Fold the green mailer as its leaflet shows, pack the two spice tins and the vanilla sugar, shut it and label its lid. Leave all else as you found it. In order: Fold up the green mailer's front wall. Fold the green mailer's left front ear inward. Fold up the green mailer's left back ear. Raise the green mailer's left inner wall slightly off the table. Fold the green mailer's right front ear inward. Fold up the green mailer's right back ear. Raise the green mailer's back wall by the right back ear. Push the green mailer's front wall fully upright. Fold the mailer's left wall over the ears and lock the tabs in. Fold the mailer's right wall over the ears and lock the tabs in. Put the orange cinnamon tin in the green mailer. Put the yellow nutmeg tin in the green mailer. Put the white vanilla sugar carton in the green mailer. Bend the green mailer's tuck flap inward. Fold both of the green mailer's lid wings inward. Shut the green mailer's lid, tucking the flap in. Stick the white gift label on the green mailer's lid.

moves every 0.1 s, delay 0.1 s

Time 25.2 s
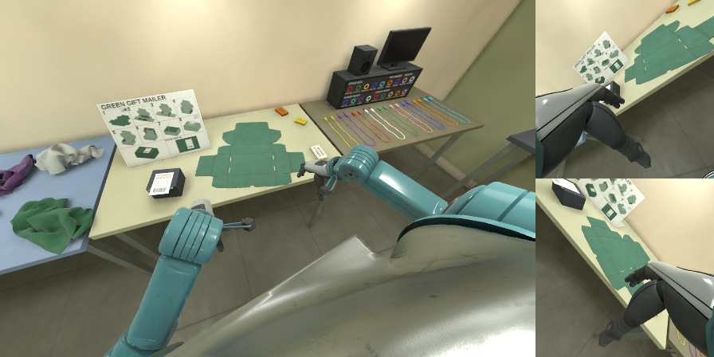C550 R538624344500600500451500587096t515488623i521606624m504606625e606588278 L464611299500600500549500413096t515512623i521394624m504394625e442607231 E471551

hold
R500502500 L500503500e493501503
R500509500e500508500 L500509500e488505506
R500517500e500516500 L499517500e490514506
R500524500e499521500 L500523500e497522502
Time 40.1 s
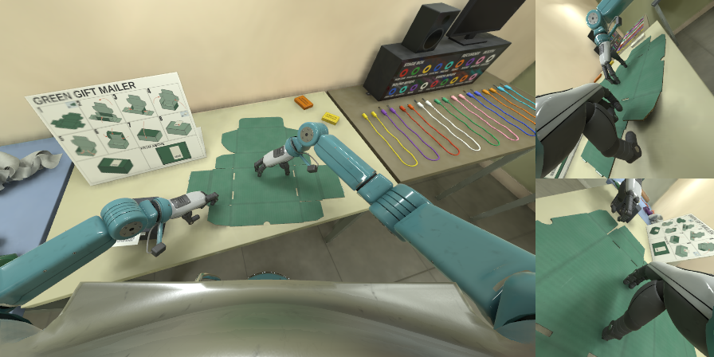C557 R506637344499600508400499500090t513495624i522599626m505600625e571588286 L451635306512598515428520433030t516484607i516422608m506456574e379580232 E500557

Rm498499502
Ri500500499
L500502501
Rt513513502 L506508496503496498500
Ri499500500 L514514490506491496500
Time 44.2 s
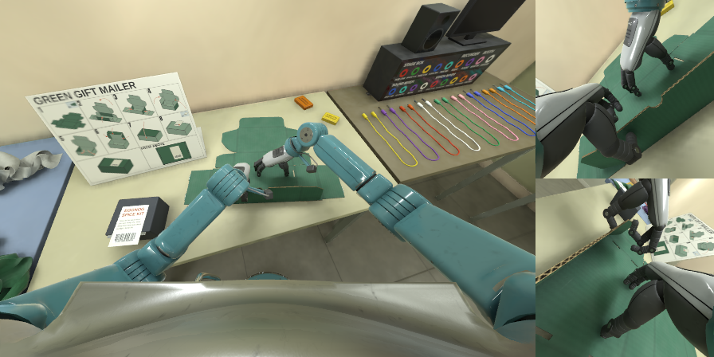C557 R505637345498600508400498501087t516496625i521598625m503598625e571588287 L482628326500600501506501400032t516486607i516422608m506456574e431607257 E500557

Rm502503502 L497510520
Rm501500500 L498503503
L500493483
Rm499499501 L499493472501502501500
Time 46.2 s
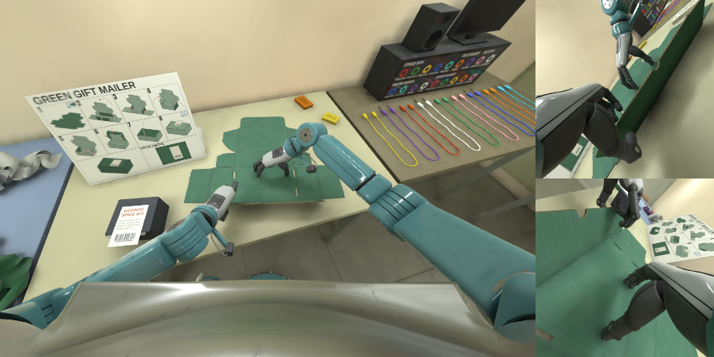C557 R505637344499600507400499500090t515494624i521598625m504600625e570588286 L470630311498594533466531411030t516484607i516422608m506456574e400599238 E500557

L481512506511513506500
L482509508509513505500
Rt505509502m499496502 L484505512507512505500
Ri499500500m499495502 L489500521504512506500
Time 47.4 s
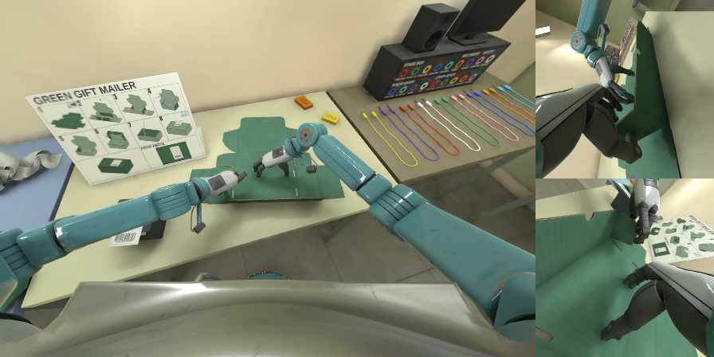C557 R505637344498600507400498500090t515494624i521598625m504599625e570588286 L471628328498587549414524455031t516485607i516422608m506456575e386580260 E500557

L529503499500516509500
Rm499494502 L528506494499516509500
L526508489499515508500t500499499
L525511482499511506500
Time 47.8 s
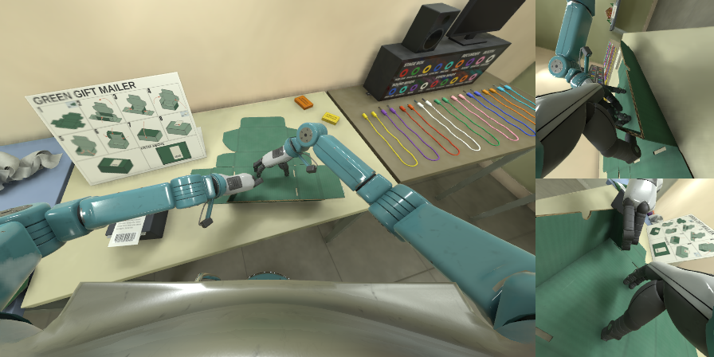C557 R505637344499600507400498500090t515494624i521598625m504599625e570588286 L483629326498587550404512476030t515484607i516422608m506456574e393579272 E500557

L522514478499507504500
Rt506511502 L514510485
L506505495
Lt501501500
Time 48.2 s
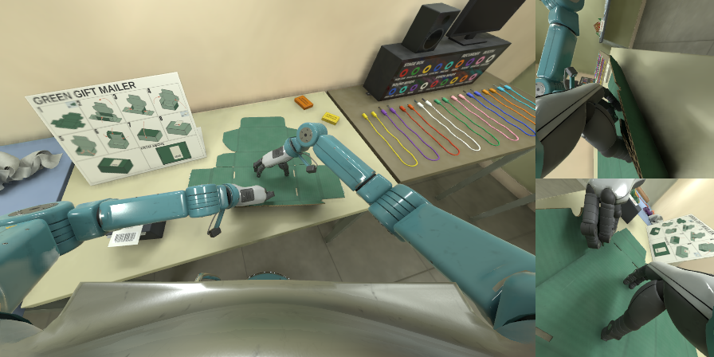C557 R505637344499600507400499500090t515494624i521598625m504599625e570588286 L490633319498587549401507484029t515483606i516422608m506456574e398582274 E500557

L500501502
hold
Rm499493502 Lt501501500
hold
L496498506504500500500
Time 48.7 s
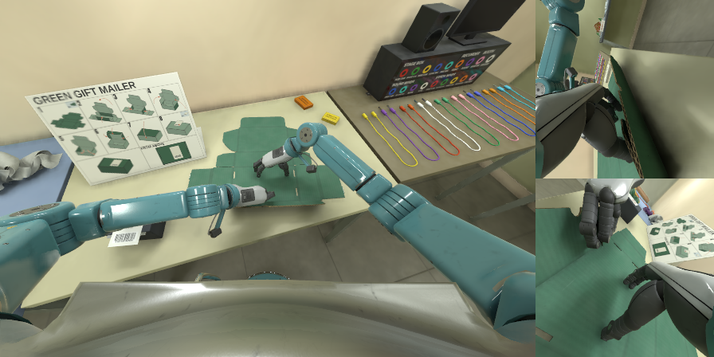C557 R505637344499600507400499500090t515494624i521598625m504599625e570588286 L490633318498587549401507484029t516483607i516422608m506456574e398582274 E500557

L488491512510499499500
L481485515511495497500t500501500
L476481516505489493500
L474478515497486491500t500501500
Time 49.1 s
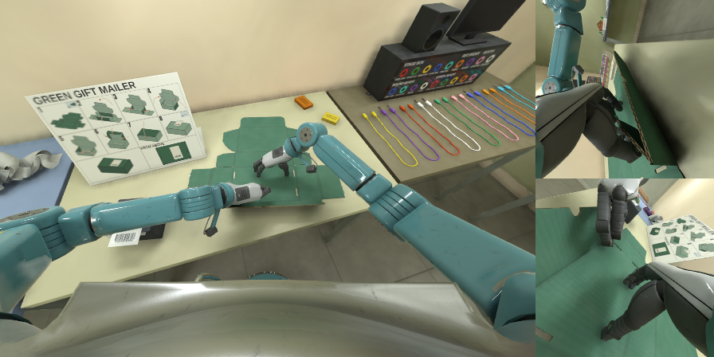C557 R505637344498600507400498500090t515494624i521598625m504599625e570588286 L486629322498581558402510482030t516484607i516422608m506456574e395582271 E500557

L473475514492486491500
L473477518488489492500t499500500
L473485525484493493500
Rt507512502m500492502 L472492532482495494500
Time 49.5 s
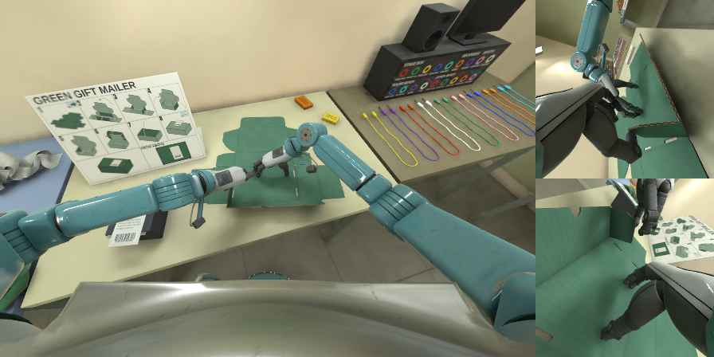C557 R505637344498600507400498500090t515494624i521598625m504599625e570588286 L475619327498587550409520463031t516484607i516422608m506456574e387575268 E500557

L471496537481497494500
L472501540483497494500
L474507543486496495500
Rt506512502 L478517543491495496500e512495518
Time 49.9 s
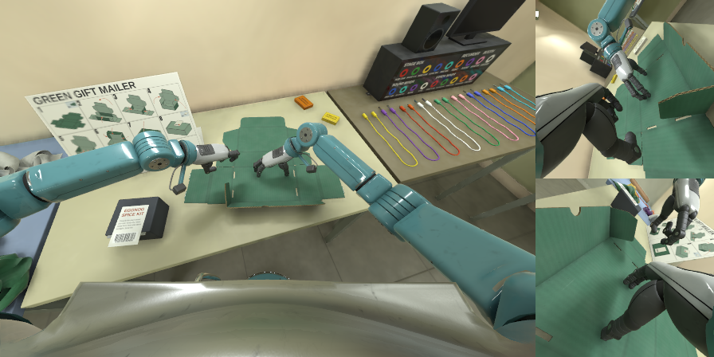C557 R505637344498600507400498500090t515494624i521598625m505599625e570588286 L463617340504596527413517454030t515484607i516422608m506456574e384563274 E500557

Rm499492501 L481527544497494498500e516505516
L484534542501493500500e520513514
L486538539502493500500
L491536530502495500500
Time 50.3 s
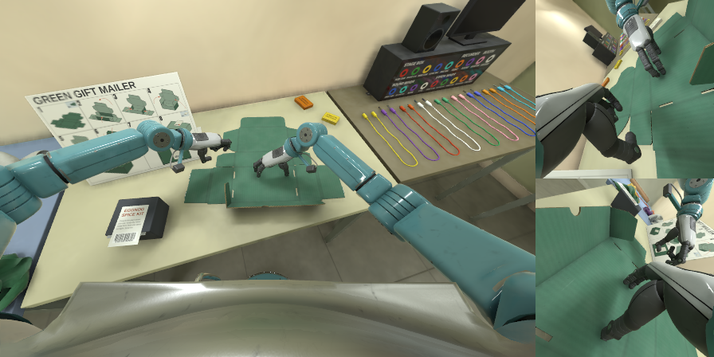C557 R505637344499600507400499500090t515494624i521598625m504599625e570588286 L455626358506598521418517446030t515484607i516422608m506456574e390564281 E500557

Rm499491502 L497534517501497500500
Ri499500500 L502527506
L506518502
Rt506513502 L509509502
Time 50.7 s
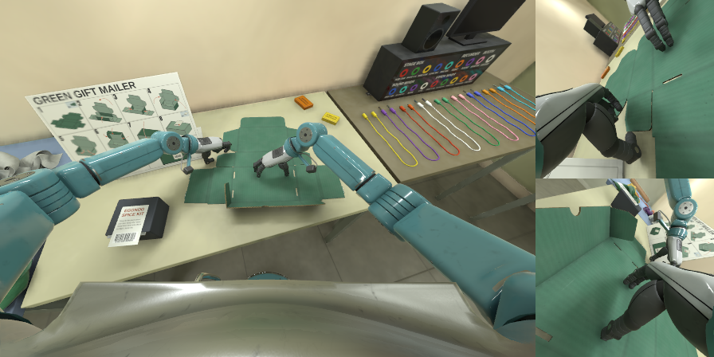C557 R505637344499600507400499500090t515494624i521599625m504599625e570588286 L452639365505597523420518442030t515484607i516422608m506456574e398571284 E500557

L510505502
Rm499491502 L510504501t501499500
hold
Ri501500500m499491502 L508503501499501501500
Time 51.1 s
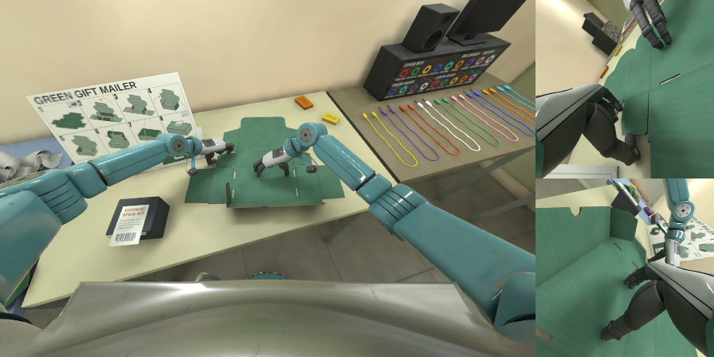C557 R505637344499600507400499500090t515494624i521599625m504599625e571588287 L455641366504597523421517442032t514486607i516422608m506456574e400572285 E500557

L508499501499500503500t504497499
L508495501500500504500t505497499
Rm499491502 L509492501500500506500e500489507
L510492501499500507500t506496498e503489509
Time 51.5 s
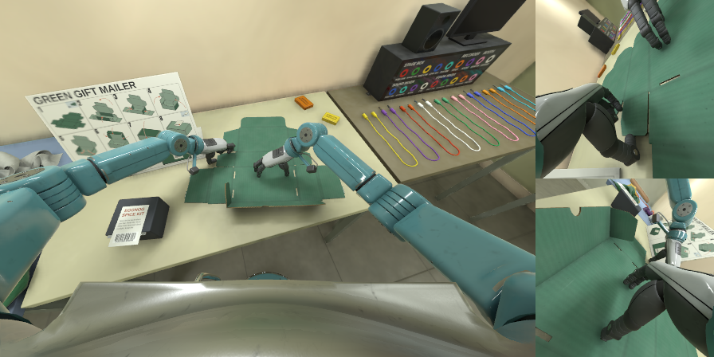C557 R505637344498600507400498500090t515493624i521598625m504599625e571588286 L455640366500597523420513442032t513486608i516422608m506456574e400570286 E500557

Rt506514503 L511491501499500508500
L512491501499500509500t507496497
L514490501499500509500t507496497
L516491501499500510500
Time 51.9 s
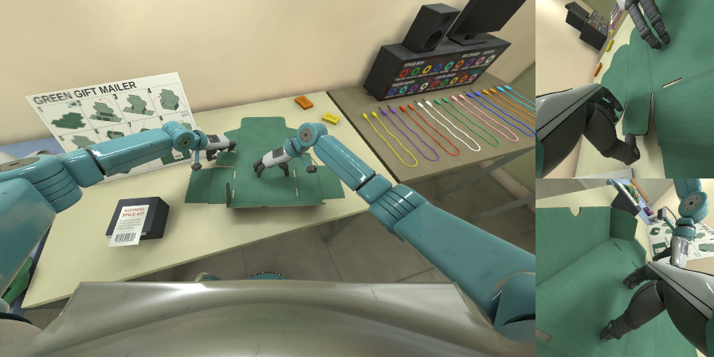C557 R505637344498600507400498500090t515493624i521598625m504598625e571588286 L456636366487597522418503442031t514485608i516422608m506456574e401566289 E500557

Rt505515502i499500500 L517492501499499511500
L516495501500499508500
Lt507497498
Rm500493502
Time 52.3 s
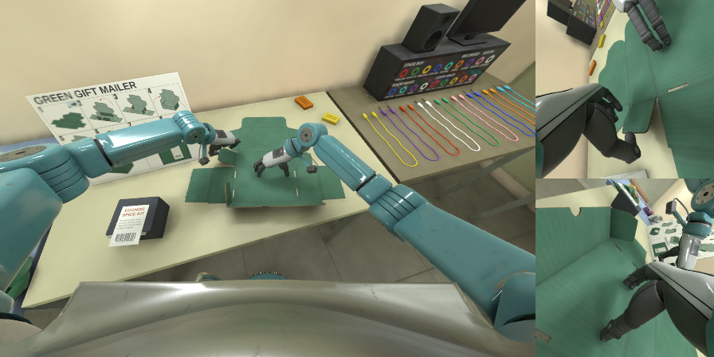C557 R505637344498600507400498500090t515493624i521598625m504598625e571588286 L458631366473594522419491442030t515484607i516422608m506456574e405563293 E500557

L508505500499500500500
Ri501500500
hold
Rt505516502
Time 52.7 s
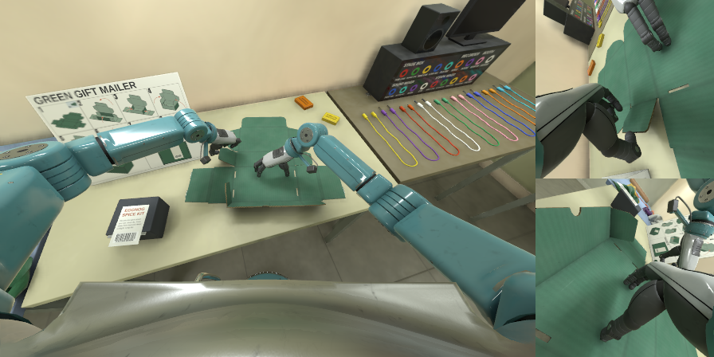C557 R505637344498600507400498500090t515493624i521598625m504598625e571588286 L458630367472593522419489442029t515483607i516422608m506456574e405563293 E500557

Rm500494502 L506506500500500497500t507498498
L499504501500501491500
L491504502500502485500
Rt504516502 L486511502500502482500
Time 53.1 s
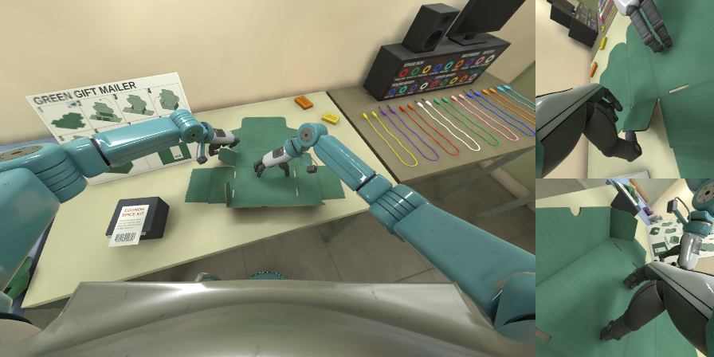C557 R505637344498600507400498500090t516493624i521599625m504598625e571588286 L457630367479595522417495444028t518482606i516422608m506456574e403563292 E500557

L486519503500503482500t503501499
L491523505500502485500t502502499
Rt504516502 L498522505501501489500t501503500
L511514503501502494500
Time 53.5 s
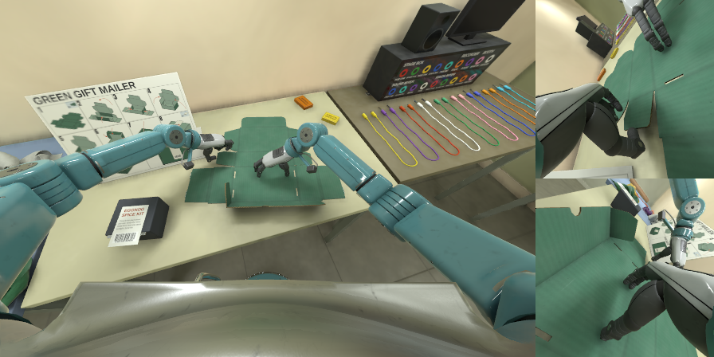C557 R505637344498600507400498500090t516493624i521599625m504599625e571588286 L453637367502597522417514446028t522482606i516422608m506456574e400568287 E500557

L523504502501503497500t499502500
Rt504517503 L530489502501503497500t498501499e506494508
Rt503518503m500495502 L535478501501503497500t499499498e502488509
Rt501519503m501499502 L538475500t502497497
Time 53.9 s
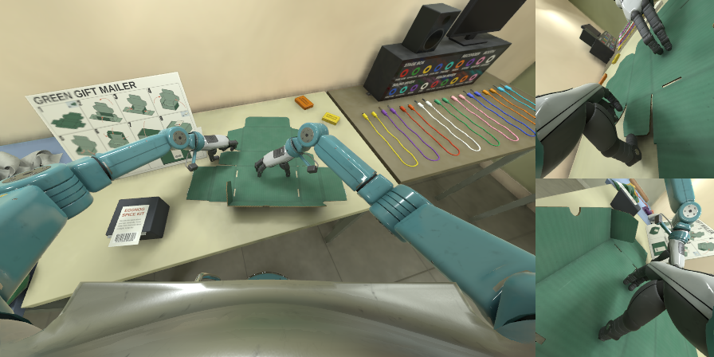C557 R506637344498600507400498501088t519492624i521598625m503592625e571588286 L459636368507597525416519450033t514487608i516422608m506456574e403571287 E500557

Rt499519503m501503503 L541480499t505496497
Rt497519503i499501500m501507503 L546490499t508496498
Rt495518502m501511502 L548503499t510496498
Rt494518502m502515502 L548520498t511498498
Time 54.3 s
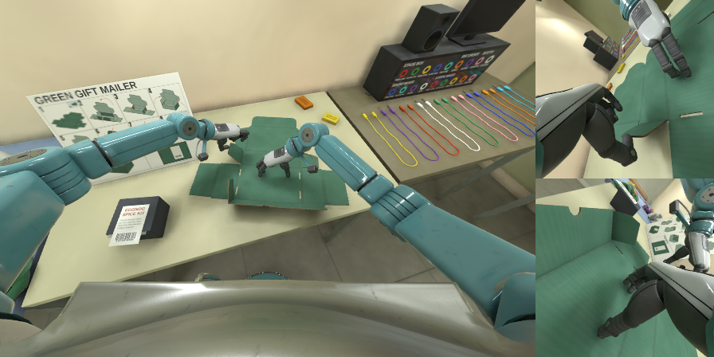C557 R506637345499600508400499502083t520494625i521599625m503586625e572588287 L472624370508596526415521451029t510483606i516422608m506456574e404565293 E500557

Rm503518502 L541538500t510501499
Rt495515501i501499500m503517501 L526546501t505506501
R499501502500500500500t493516501i501498500m502517501 L493495502500500500500t501504500 B500500500
Rt491516501m502519501 L482483500t501505500
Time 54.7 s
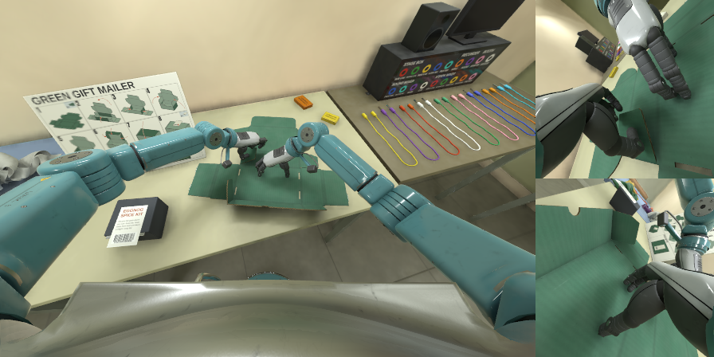C557 R506636344500600507400500503082t520497625i521598626m504590625e571588286 L486635367508597524415519451027t521481606i516422608m506456574e416570295 E500557

Rt494509499i500499500m501514499 Lt498503500
Rt497500499m499496499 Lt496502501
Rt499498499m498491499 Lt495501500
Rt500495500m498491500
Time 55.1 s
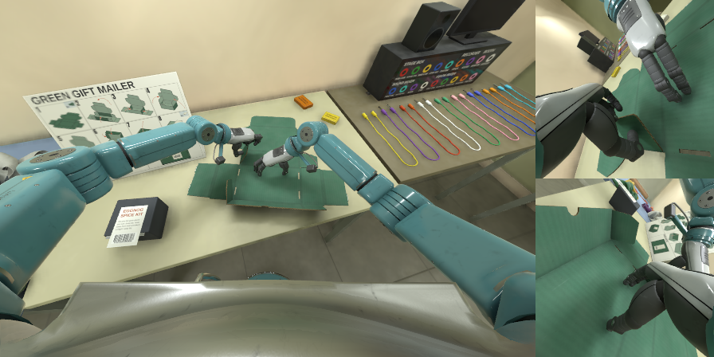C557 R506636344500600507400500503079t512507625i521597626m505604626e571588286 L482630367508597523415519451030t519484607i516422608m506456574e411567294 E500557

R500503500t501492500i500501500m499497500 Lt498500500
R501507500t501491499
R502511500t502491499i500501500
R503515500t502491499
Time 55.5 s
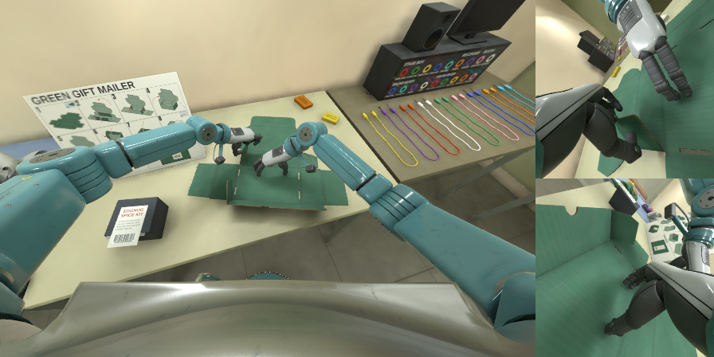C557 R505636344499600507400499502083t512501625i521598625m504599625e571588286 L482629367508597524415519451030t516484607i516422608m506456574e412567294 E500557

R504518499t503492499 L502502501499501500500
R506519499t503492499 L509500504500505500500
L517499506501509499500
Rt504492498m500503500 L524506505501507499500
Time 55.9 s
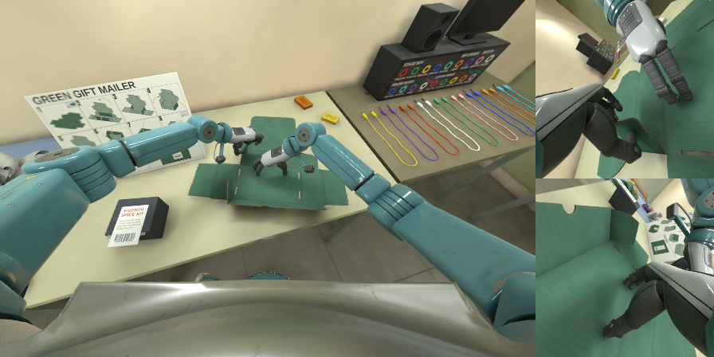C557 R504637345500600508400499502085t513497625i521598626m504596625e570588286 L484629368509597523413519455030t516484607i516422608m506456574e413568295 E500557

L526516502
Rm500503501 L523525500
Rt504496499 L517527500
Ri499500500 L509519500
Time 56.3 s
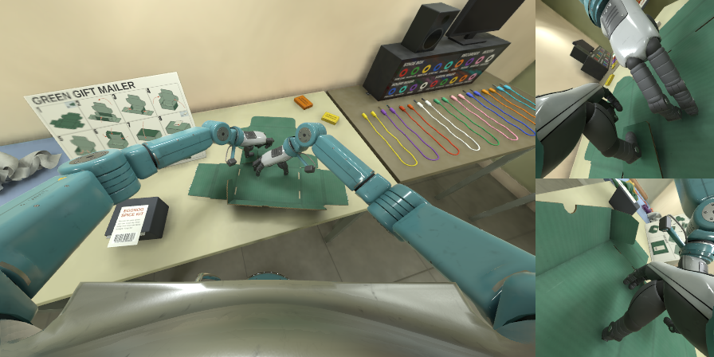C557 R504637345499600508400499502089t514494624i522599625m504597625e570588286 L494636368511597523411520459030t516484607i516422608m506456574e423571296 E500557

Rt505496500m499504501 L502506502t500499500
L495495501e491494502
Rt505497500 L487482502t501500500e480487502
Rm499505501 L478476504e473486500
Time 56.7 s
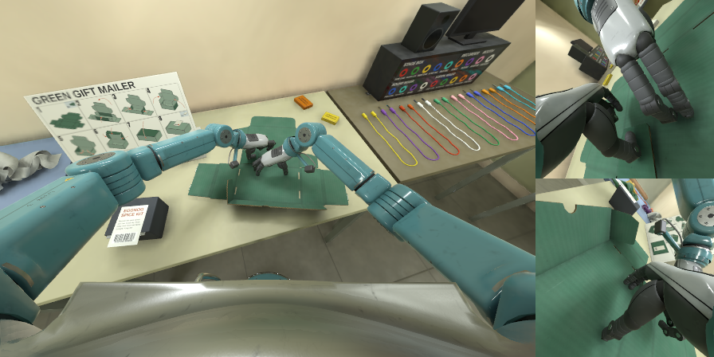C557 R504637345499600508400499502089t514494624i521599625m505597625e570588286 L493636368511597523411520459029t516483607i516422608m506456574e425572296 E500557

Rt505497499 L472479503e473489497
Rm499505501 L467483502499500500500e472490494
Rt506497499m499506501 L464483500497499500500e471489492
L461483495496498500500e468488490
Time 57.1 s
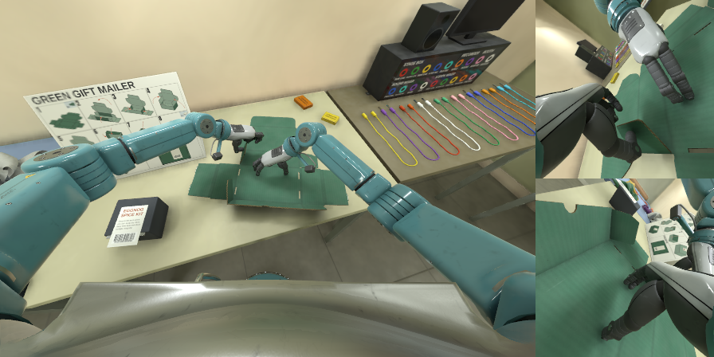C557 R504637345499600508400499502089t514495624i521599625m505598625e570588286 L481627368511597523411520458030t516483607i516422608m506456574e413567295 E500557

L459484491495497500500
Rt506497500m498506501 L457492484495497499500
L457502478495498498500
L458509475495499498500
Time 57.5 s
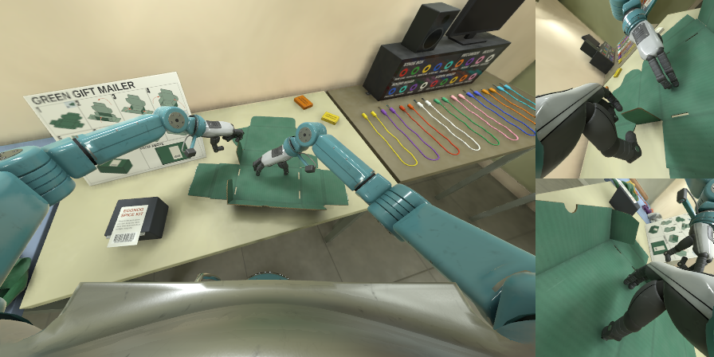C557 R504637345499600509400499502089t514495624i521599625m505598625e570588286 L464621362511598518413518454030t516483607i516422608m506456574e399563290 E500557

Rt506497500 L459510475495499498500
Ri501500500 L459510475496498498500
L459511475496498499500e474495472
Rm498506500 L459511474496499499500e477494472
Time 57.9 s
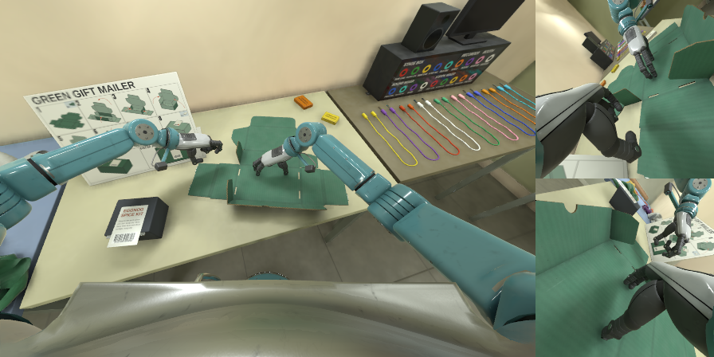C557 R504637345499600509400499502089t515495624i521599625m504598625e570588286 L446625351513598513415518451030t516483607i516422608m506456574e387563277 E500557

L462510476496499498500e481495473
Rt507497499 L476507485
hold
Rm499504501
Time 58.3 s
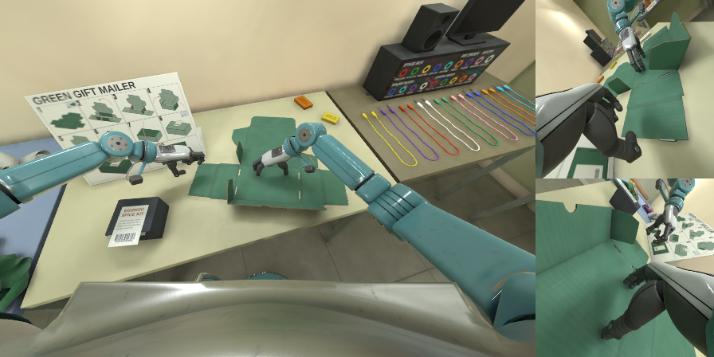C557 R505637345499600509400499502090t515495624i521599625m503600625e570588287 L434628342515598509416518449030t516483607i516422608m506456574e379561267 E500557

Rt507498500i499499500
Rm499503501
hold
Rm499502501
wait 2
Rm500501501 L501515502
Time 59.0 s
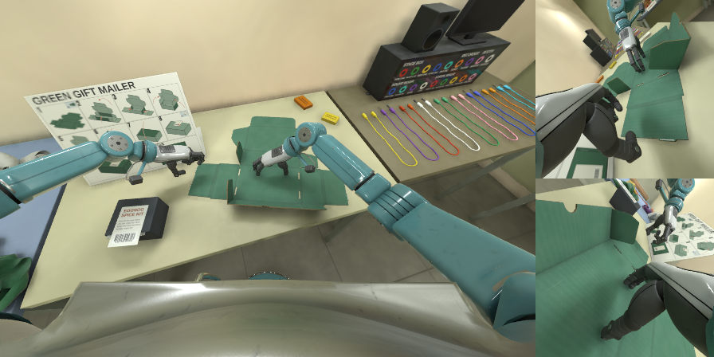C557 R504637345499600509400499501090t515495624i521598625m504600625e570588286 L434628342515598509416517449030t516483607i516422608m506456574e379561267 E500557

L501529501
L502532501
L503525501
Rm500500501 L506516501
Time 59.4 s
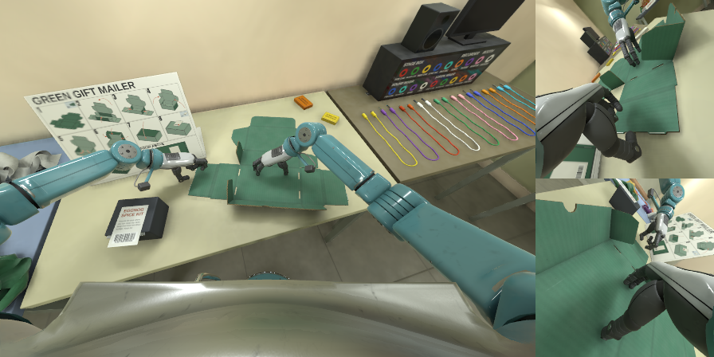C557 R504637345499600509400499502090t515494624i521598625m504600625e570588286 L434638342515598509416517449030t516483607i516422608m506456574e381566268 E500557

L508509500
Rt506499500 L509504501
L510503500
L510503501
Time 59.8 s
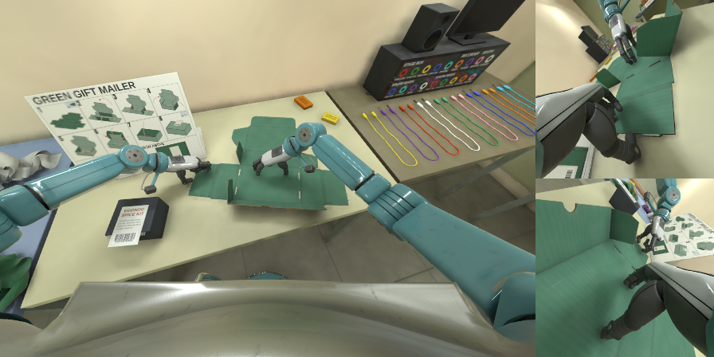C557 R505637345499600509400499502090t515494624i521598625m504600625e570588286 L437641343514599509416517449031t515485607i516422608m506456574e383568269 E500557

Ri501500500m500499500
Rt506501501 L507499501500500501500
Rm500500501 L506496500500500503500t503498500
Rt506503501 L507492501500500505500t504497499
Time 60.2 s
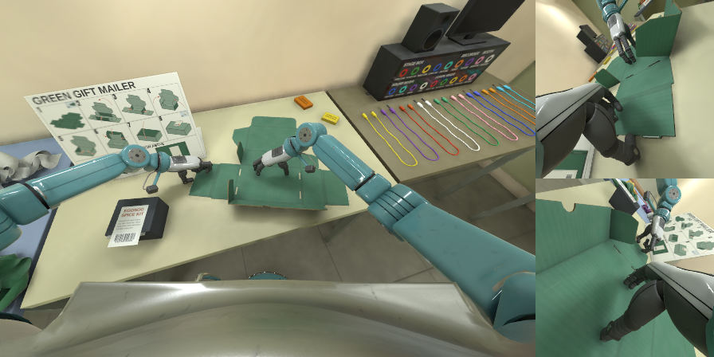C557 R505637345499600509400499502091t516493624i521598625m504599625e570588286 L438640342512599509415515449032t514486608i516422608m506456574e383568269 E500557

L508491501500500507500e497485508
Ri501501500m499500501 L509490501500500508500t505497498
Rt505504501 L510490500500499508500t505496498
L511489500500499508500
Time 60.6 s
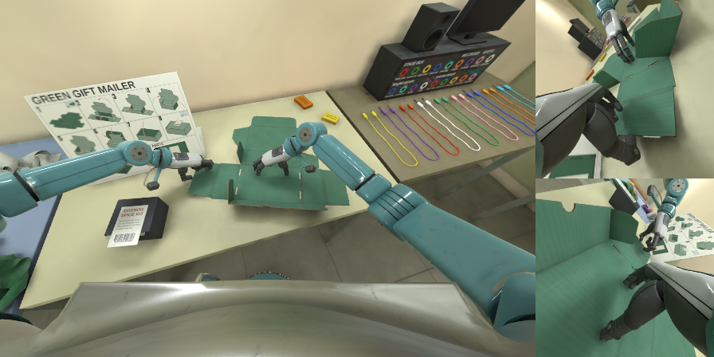C557 R505637345499600509400498502091t516493624i521598625m504599625e570588286 L438636342502600510414506449032t514486608i516422608m506456574e382562271 E500557

Rt505505501 L512489500500500509500t505496497
L514490500500500509500t505496497
Rt505506501 L515491500501500510500t505496497
Rt505507501 L517492500501500510500
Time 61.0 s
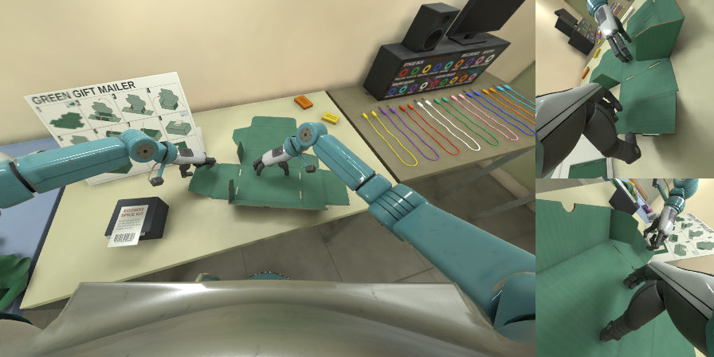C557 R505637345499600509400498502091t516492624i521598625m504599625e571588286 L440631342488599510414495449030t515484607i516422608m506456574e382558274 E500557

L519493500500499511500t505497498
Rt505508501 L520494500500499511500
Rt505508502 L519497500501500510500
Rt505509502 L514500501501500506500
